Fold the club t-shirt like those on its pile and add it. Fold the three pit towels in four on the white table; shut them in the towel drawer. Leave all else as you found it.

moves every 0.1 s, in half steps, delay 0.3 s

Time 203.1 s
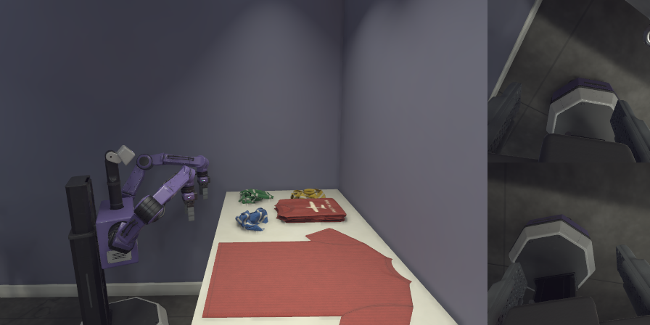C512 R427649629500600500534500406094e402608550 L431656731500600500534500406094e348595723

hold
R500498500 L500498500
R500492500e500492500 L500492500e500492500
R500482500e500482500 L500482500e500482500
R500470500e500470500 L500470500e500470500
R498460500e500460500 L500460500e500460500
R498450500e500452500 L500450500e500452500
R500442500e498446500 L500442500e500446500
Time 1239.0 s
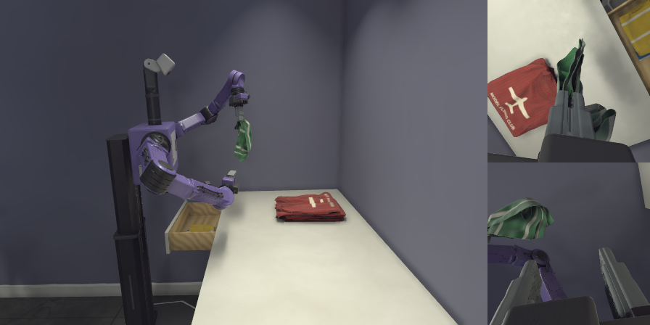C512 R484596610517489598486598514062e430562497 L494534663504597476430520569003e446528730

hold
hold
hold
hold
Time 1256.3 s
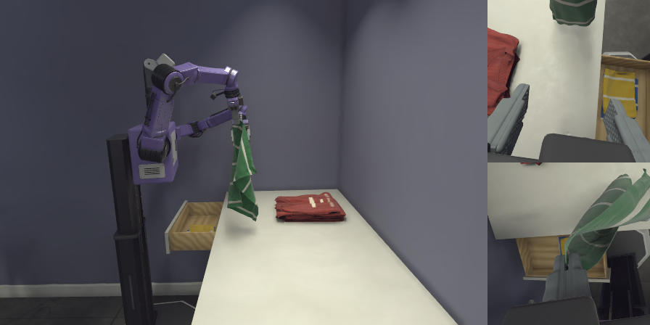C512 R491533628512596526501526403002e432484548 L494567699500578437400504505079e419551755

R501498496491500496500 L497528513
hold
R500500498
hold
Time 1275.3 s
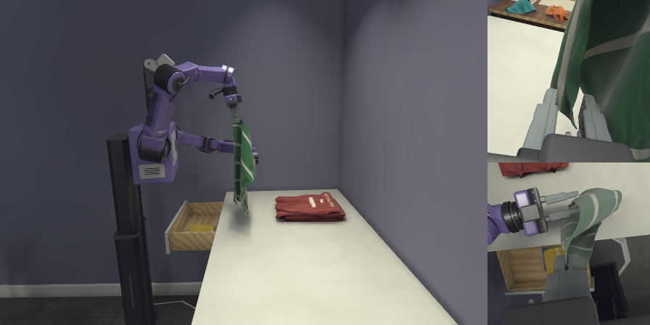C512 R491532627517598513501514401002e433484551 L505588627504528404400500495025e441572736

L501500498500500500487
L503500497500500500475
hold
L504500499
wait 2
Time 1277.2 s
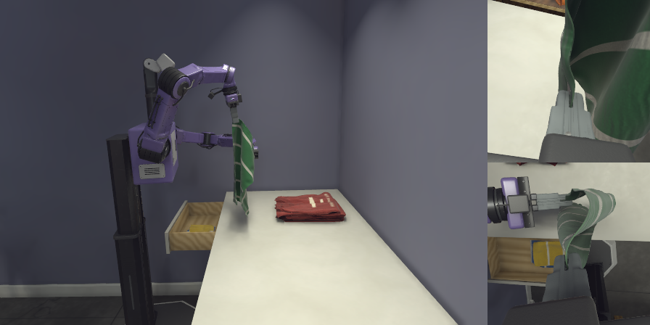C512 R490532624514598514515511402002e439488544 L505584629504538408400500496002e442565738

R487504464494460501500 L479462534533502500500
R485508462496460501500 L479462532533502500500
R482512461496460501500 L477460534533502500500
R478518460496460501500e506530455 L471458536533502500500
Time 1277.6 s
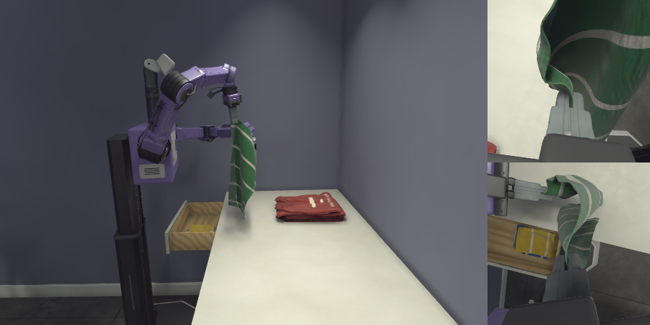C512 R488532618510599514537509407002e442492538 L503577635502554416400500498002e442554740

R476522458496460499500 L468456537533502500500
R473526457496460499500 L464458537533504500500
R471530457496460499500 L462460538533504500500
R470530460496460501500 L459466534533504500500
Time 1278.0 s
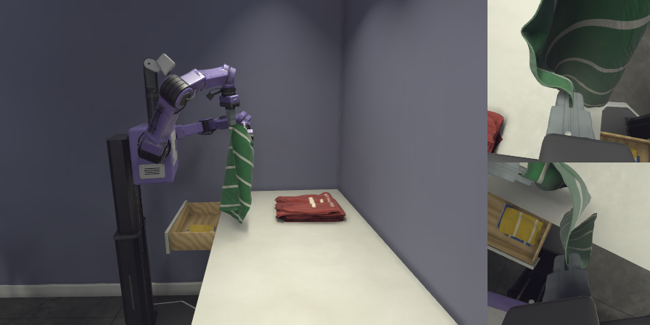C512 R485534611506599513560507420002e442496532 L498570641501570429400500499002e441544741

R468532462496460501500 L458472533533502500500e489458496
R467532465494460499500 L454480530533502500500e489462496
R464534470494460499500 L449488527533502500500e489464496
R456536471494460499500 L440494525533502500500
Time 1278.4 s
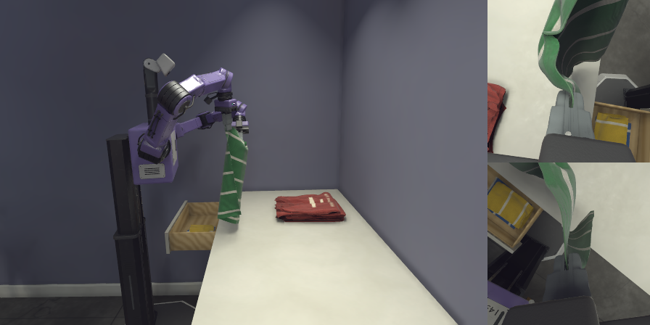C512 R481539604504599512576505436002e442502524 L492563648500582443400500501002e438535741

R450540473496460499500 L431498523533502500500
R444542472496460499500 L425500520533500500500
R439544476496462499500 L418500519531500501500
R437544478496464499500e491536469 L416500518529500501500
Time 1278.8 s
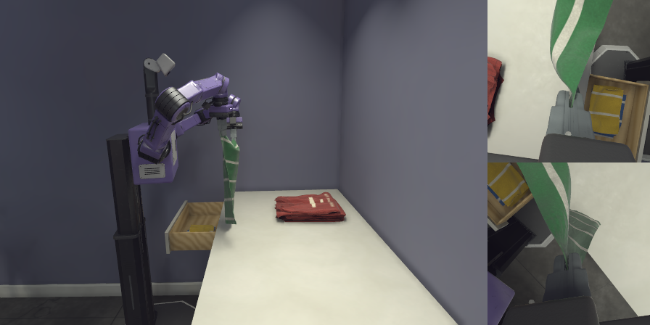C512 R475544599502599510589503455002e441507518 L484561652500592460400500501002e436529741

R436544482496466499500 L415500516527500500500
R437544486496466501500 L415500514527500500500e479468497
R439542488496468501500 L417500514525500500500
R449534492496474501500 L431500510521500501500
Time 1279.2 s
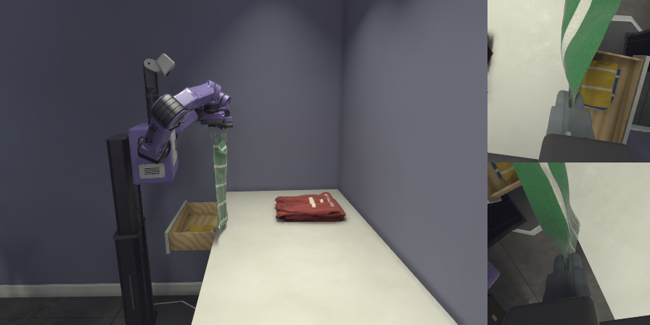C512 R465552594501600508597501476002e439512512 L471561655500597477400500501002e432522741

R461526493496482501500 L448500506515502501500
R477514497498490500500 L470500503
hold
L496500501502500501500
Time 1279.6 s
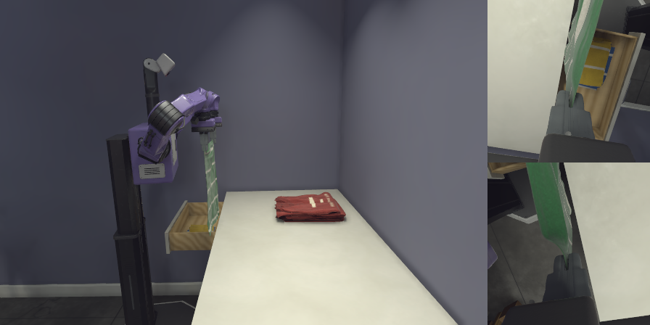C512 R455559592500600506600500494002e437517508 L457561658501600491400501501002e428517741

hold
hold
hold
L500500500
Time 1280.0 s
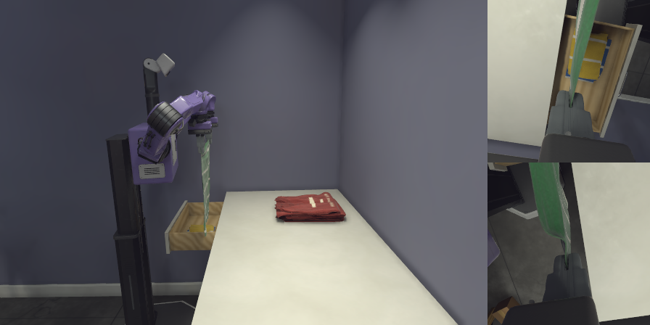C512 R452560592500600505600500498002e437517507 L454561658500600494400500502002e427515740

R500500500
hold
hold
hold
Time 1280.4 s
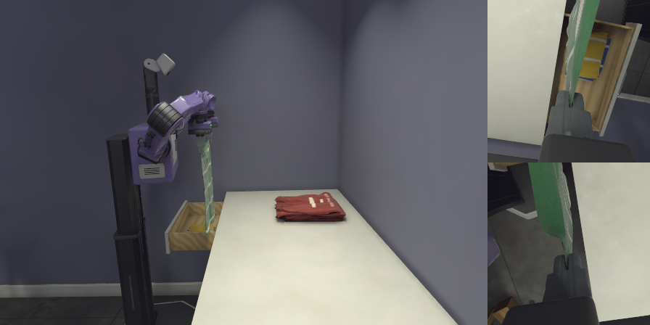C512 R452560592500600505600500498002e437517507 L453561658500600495400500502002e427515740

hold
hold
hold
hold
